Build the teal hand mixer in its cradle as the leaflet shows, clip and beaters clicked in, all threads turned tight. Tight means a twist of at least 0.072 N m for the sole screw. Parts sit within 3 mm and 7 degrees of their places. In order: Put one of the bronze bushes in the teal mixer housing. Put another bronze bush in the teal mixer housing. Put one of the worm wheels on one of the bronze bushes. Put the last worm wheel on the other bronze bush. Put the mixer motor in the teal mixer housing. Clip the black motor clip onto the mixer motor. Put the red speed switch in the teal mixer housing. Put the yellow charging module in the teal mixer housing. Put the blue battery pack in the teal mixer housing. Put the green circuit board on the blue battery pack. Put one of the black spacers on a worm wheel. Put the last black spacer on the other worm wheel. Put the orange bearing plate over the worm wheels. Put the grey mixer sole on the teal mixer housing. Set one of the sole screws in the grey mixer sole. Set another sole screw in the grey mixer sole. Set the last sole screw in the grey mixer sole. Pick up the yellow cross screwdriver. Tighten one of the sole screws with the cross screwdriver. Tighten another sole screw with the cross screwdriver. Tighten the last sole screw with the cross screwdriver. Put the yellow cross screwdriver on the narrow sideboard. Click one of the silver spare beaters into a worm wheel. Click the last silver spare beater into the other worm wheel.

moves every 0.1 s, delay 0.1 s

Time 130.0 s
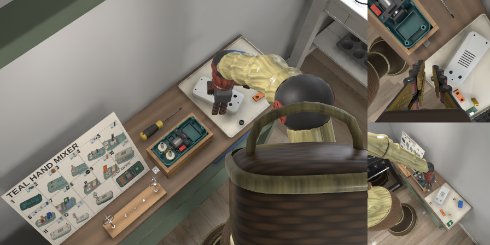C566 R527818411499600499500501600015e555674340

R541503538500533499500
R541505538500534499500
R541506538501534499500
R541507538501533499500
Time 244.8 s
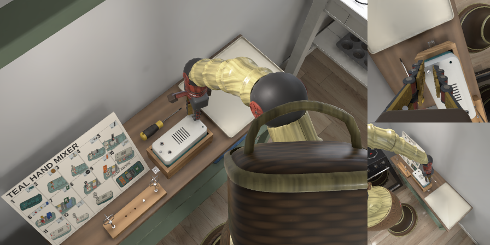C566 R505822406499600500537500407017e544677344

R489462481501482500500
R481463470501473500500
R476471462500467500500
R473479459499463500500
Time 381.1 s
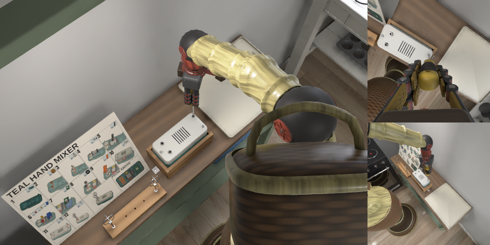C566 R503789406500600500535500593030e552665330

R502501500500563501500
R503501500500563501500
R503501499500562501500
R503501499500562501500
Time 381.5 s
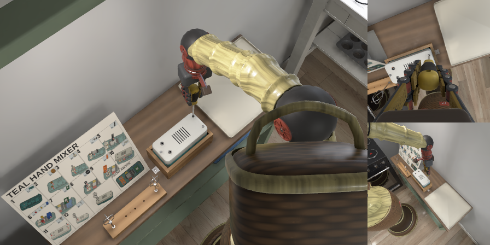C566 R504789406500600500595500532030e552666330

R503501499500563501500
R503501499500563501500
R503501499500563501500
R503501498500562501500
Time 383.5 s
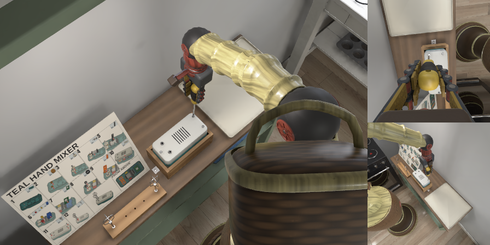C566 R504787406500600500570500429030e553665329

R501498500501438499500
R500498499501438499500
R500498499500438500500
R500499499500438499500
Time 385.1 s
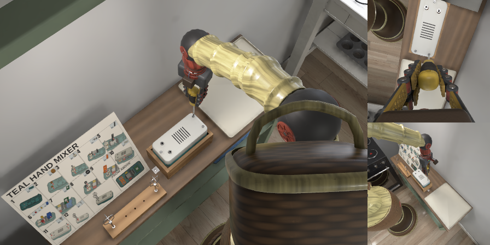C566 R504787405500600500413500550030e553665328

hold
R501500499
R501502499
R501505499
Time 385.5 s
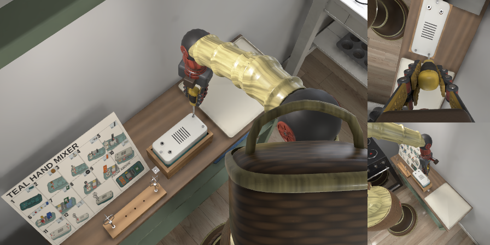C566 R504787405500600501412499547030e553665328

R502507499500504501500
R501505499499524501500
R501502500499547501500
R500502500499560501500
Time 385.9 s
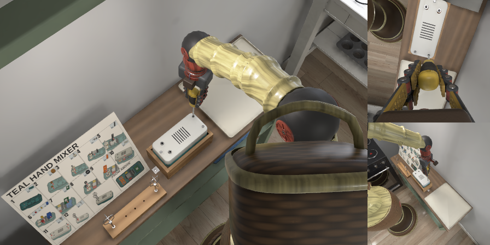C566 R504789405499600500419499558030e553665329

R500502500500562501500
R501502501500562501500
R501502501500563501500
R502502501500563501500
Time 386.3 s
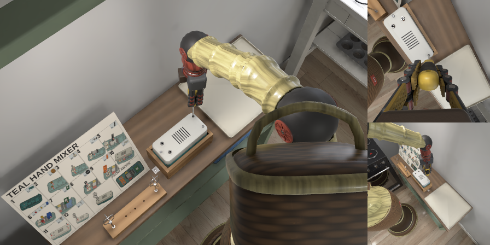C566 R503789405500600501491499600030e552665329

R502502501500563501500
R503502501500563501500
R503502501500563501500
R503502500500563500500
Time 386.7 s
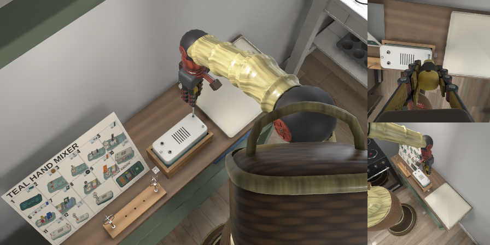C566 R503789406500600500572500569030e552666330

R503502500500562500500
R504502499500562500500
R504502499500563500500
R504502498500563500500
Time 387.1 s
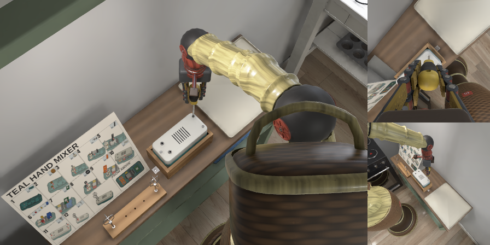C566 R504789406500600500599500488030e552666330

R504502498500563500500
R503502498500563500500
R503502497500563500500
R503502497500562500500
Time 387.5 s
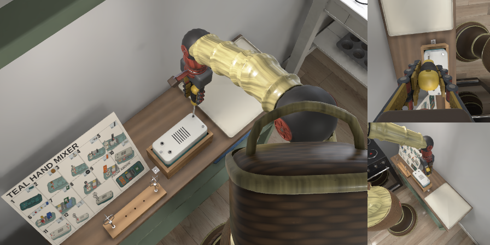C566 R504789406500600499553500415030e552666330

R503502497500562500500
R502502497499563500500
R502501498499559500500
R502497498500538500500
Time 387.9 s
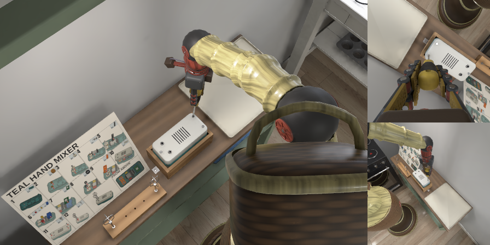C566 R505790406500600499468499405030e553665330

R502492498500511500500
R502491499500479500500
R502493500500454499500
R502498501500441499500
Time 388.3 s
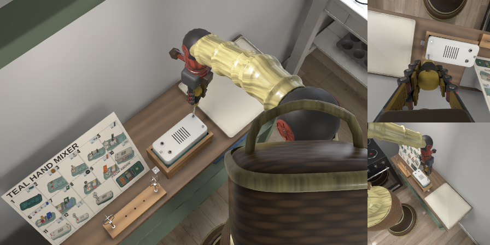C566 R505788405500600499449499414030e553665328

R501499501500438500500
R501499501500438500500
R501498500501438500500
R501498500501438500500
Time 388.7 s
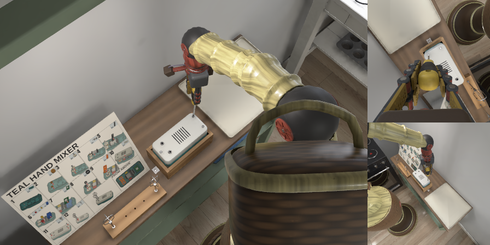C566 R505788406500600499522499402030e553665329

R500498500501438500500
R500498500500439499500
R500498499500439499500
R500498499500438499500
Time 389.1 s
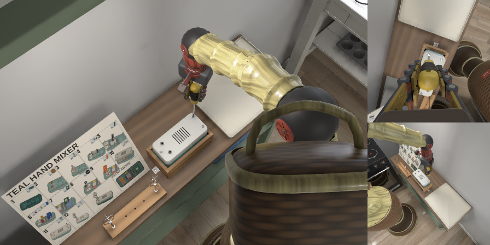C566 R504788406501600500594500465030e553665329

R500498499501438500500
R500498498501438500500
R501498498500438500500
R501498498500438499500
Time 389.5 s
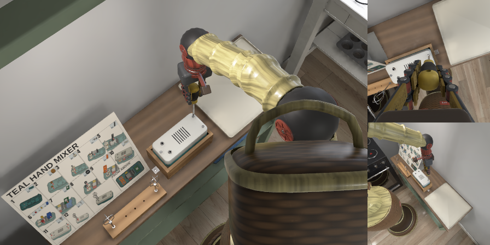C566 R504788406500600501586500550030e553665329

R501498498501438499500
R501499498501438500500
R501498497500438500500
R502498498500438500500
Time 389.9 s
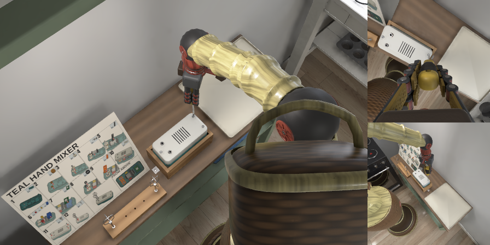C566 R503788406500600501515499599030e553665328

R502498498501438499500
R503498498501438499500
R503498498501442500500
R502498499500463500500
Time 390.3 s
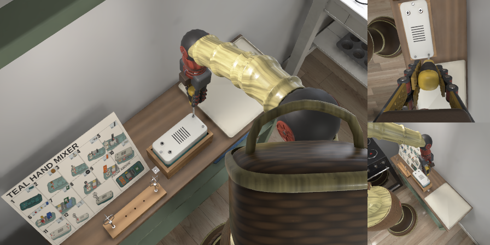C566 R504788405500600500433500574030e553665328

R502498499500485500500
hold
hold
R501499499500502500500
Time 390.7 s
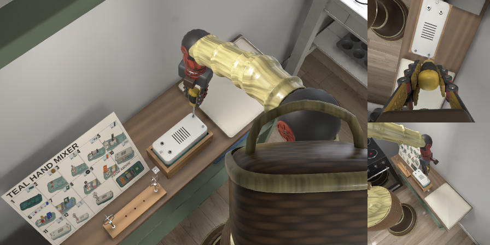C566 R504788405499600500412499548030e553665328

R501501500500503500500
R501504501499500501500
R501507501499502501500
R502505501499522501500
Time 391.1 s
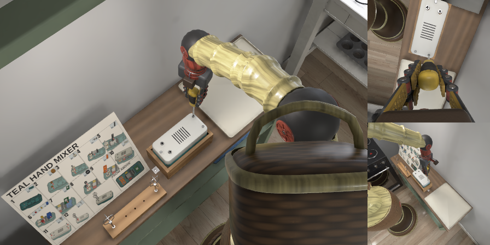C566 R504789405499600500413500550030e553665329

R501502500500546501500
R501502499500559501500
R501502500500562501500
R501502500500563501500
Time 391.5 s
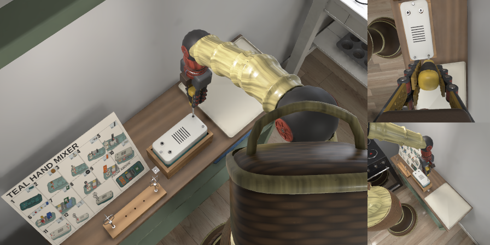C566 R504790405499600499450500586030e553665330

R501502500500563501500
R502502500500563501500
R502502500500563501500
R502502500500563501500
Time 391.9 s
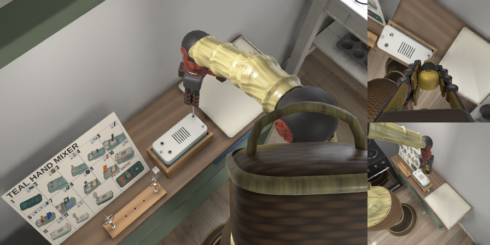C566 R503790406499600500536500593030e552665329

R502502500500562501500
R503502499500562501500
R503502499500563500500
R503502499500563500500
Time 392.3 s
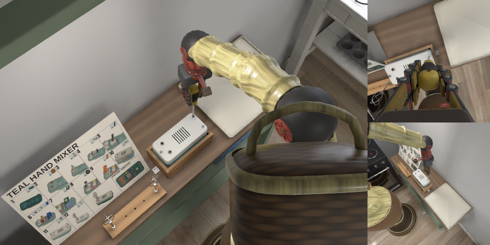C566 R504790406500600501595500532030e552665329

R503502499500562501500
R503502498500562501500
R502502498500563501500
R502502498500563501500
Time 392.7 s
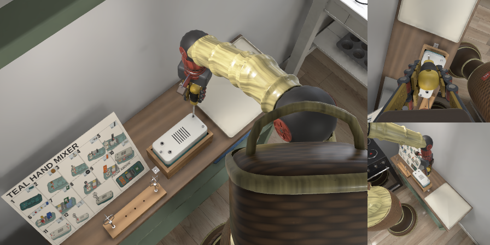C566 R504790406501600501585499447030e552666330

R502502498500563501500
R502502498500563501500
R501502498500563501500
R501502498500562501500
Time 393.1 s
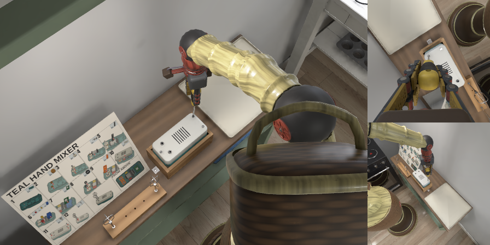C566 R504790406502600499511499401030e552666330

R501502498500558501500
R502502499501538501500
R502502499501516501500
hold
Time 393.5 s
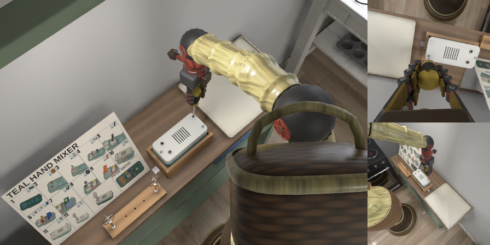C566 R504790405501600498441499420030e552666331

hold
R501496500
R501492500501496500500
R501491500501477500500
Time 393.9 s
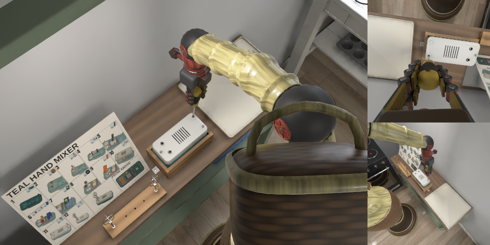C566 R504789406501600498439499421030e552666330

R502494498501456500500
R502497498500445500500
R502498500500443500500
R502498501500443500500
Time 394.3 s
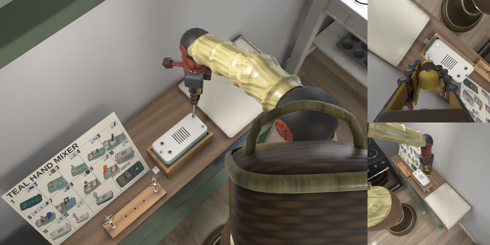C566 R504788406501600500495500400030e553665329

R501499500500443500500
R501498499500442499500
R501498499501442499500
R501498500501442500500
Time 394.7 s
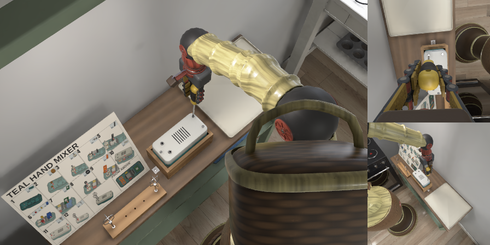C566 R504788406501600500570499429030e553665329

R501498499500442500500
R501498499500442500500
R501498499501443499500
R501499499501443499500
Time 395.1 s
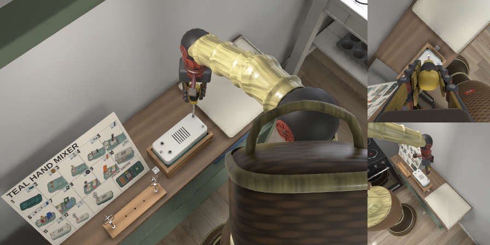C566 R504788406500600501600500504030e553665328

R501498499500442500500
R501498499500442500500
R501498499501446500500
R501498499501465500500
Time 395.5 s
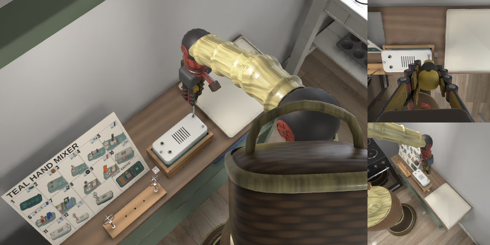C566 R504788406499600501565500576030e553665328

R501498499500486500500
hold
hold
R501500499500502500500
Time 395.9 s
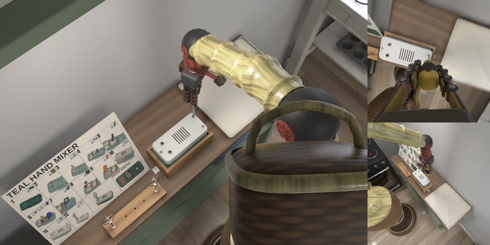C566 R503788406499600501548500588030e553665328

R501501499500503500500
R502504499500501500500
R502506499500501501500
R502505499500520501500
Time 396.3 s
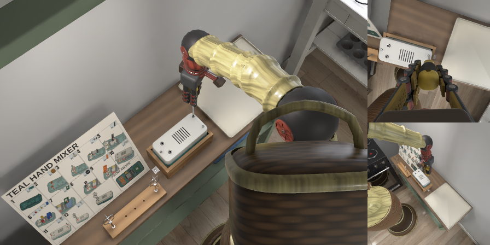C566 R503789406499600501549500587030e553665329

R503503499500543500500
R503502500500556500500
R503502500500558500500
R503502499500558500500
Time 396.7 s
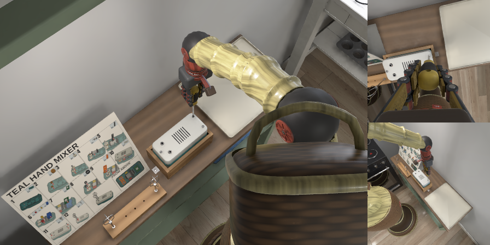C566 R504790406499600502590500544030e553665329

R503502499500558500500
R503502499500559500500
R503502498500559500500
R503502498500558500500
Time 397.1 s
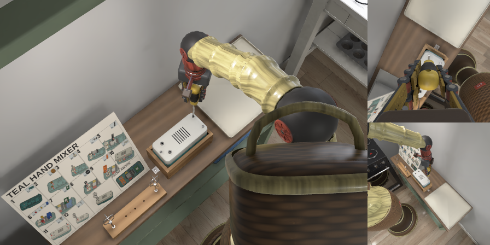C566 R504790406501600502593500464030e552665329

R503502498500558501500
R502502498500558501500
R502502498500559501500
R501502498500559501500
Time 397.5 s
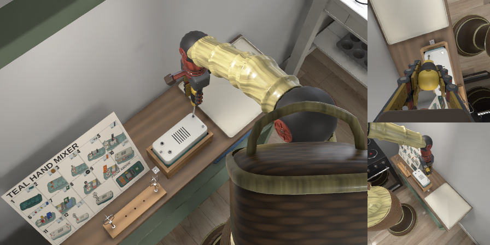C566 R504790406502600501537500407030e552666330

R501498500500479500500
hold
hold
hold
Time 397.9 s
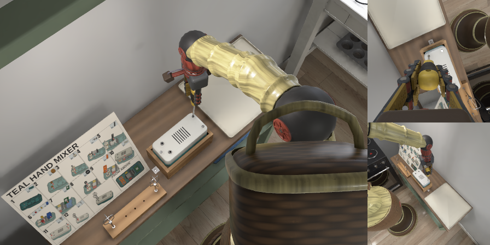C566 R504790406502600501543500410030e552666330

hold
R502500498500507501500
R503502497500515501500
R502502497500517501500
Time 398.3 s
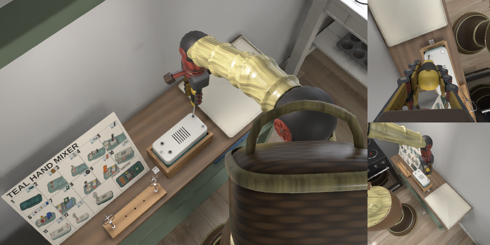C566 R504790406502600501539500408030e552665329

R502502498500514500500
R501502499499511500500
R501502499499509500500
hold
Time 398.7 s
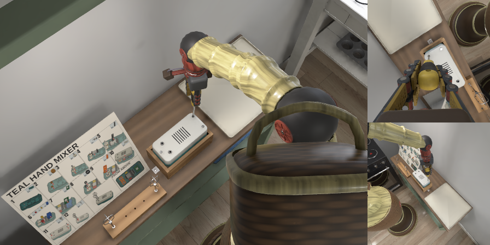C566 R504790406502600501521501402030e552665329

R502502498
hold
hold
R502501499499495500500
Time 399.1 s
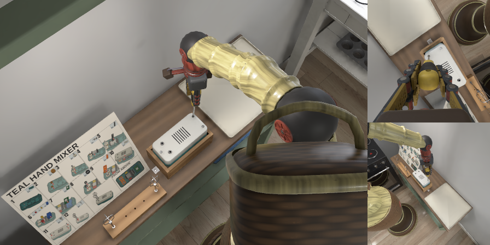C566 R504790405502600501519501402030e552665329

R502499499499489500500
R502496498500491500500
R502492498500496500500
R502489498
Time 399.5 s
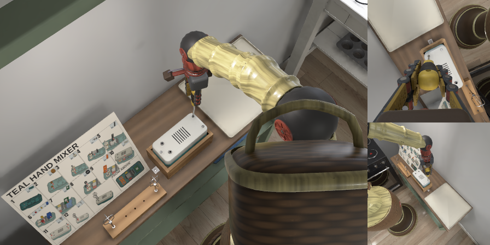C566 R504790405501600501529501404030e552665329

R501488499
R501487500
R498485502
R488489509501497497500
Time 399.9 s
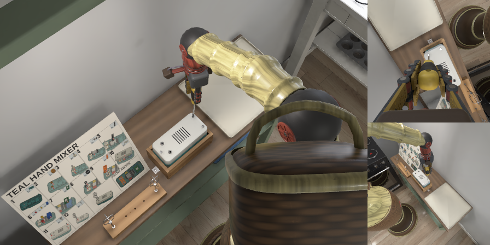C566 R504785405502600501529500404030e553664327

R477498516502494494500
R468513523504489489500
R464525525506485485500
R468537522509482483500
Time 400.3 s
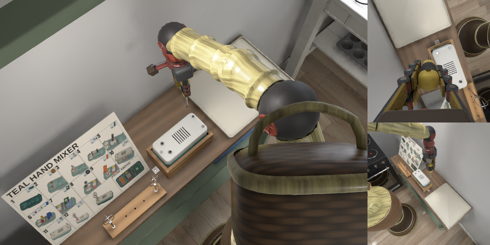C566 R494787413513599505540500408030e545668334

R475544517511481484500
R484549511511482486500
R491551507511484488500
R496552504508489492500
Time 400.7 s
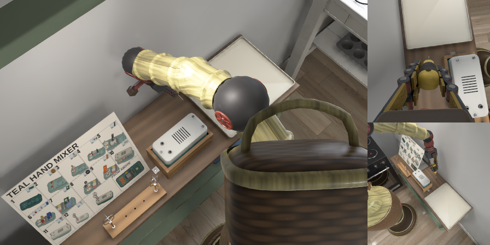C566 R484806420532592524561499421030e527680343

R499549502504494496500
R501537501502497499500
R502525499
R502511498
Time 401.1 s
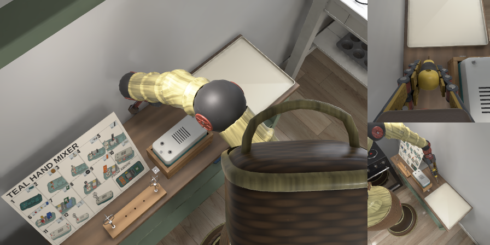C566 R483823421535588532567500426030e517690347

hold
hold
hold
hold
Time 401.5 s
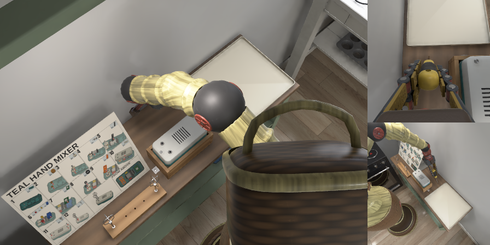C566 R483826421534588532568501427030e517692348

hold
R501498500
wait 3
R501500499500500500506
R501501498499500501500
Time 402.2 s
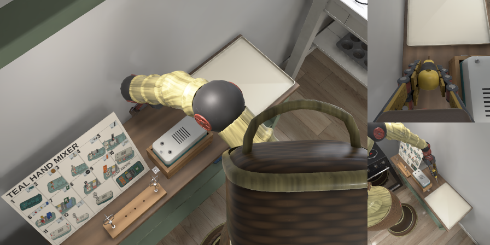C566 R483827421534588532568500427030e516692348

R497504495496500504500
R493508491493500509500
R491511490491500510500
R491511491491500511505
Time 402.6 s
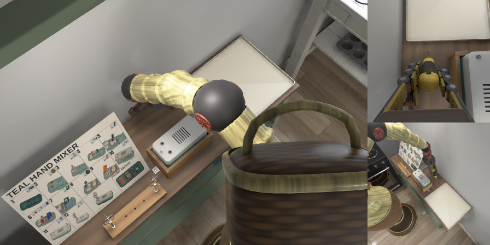C566 R481829419530591528568500427031e517692349

R491511491491500510500
R492512491492500509500
R493513491493500508500
R493514491493500508500
